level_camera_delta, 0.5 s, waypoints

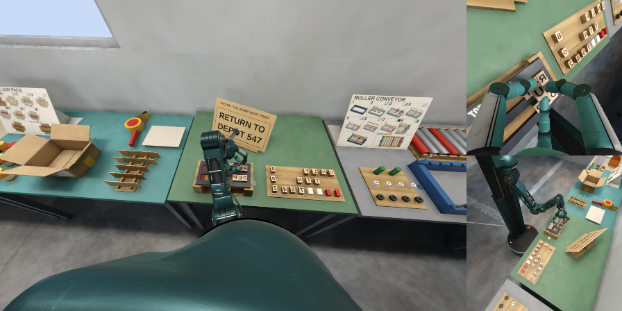R 33 593 393, 55 84 -4, 35 -27 -89, 24, tips 0 -23 152, 11 6 148, -21 12 152. Base. Camera 1554, 0 81 59, 100 0 0

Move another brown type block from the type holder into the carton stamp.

R457517504500500500486t500508496i501500500m511494495 B500500500
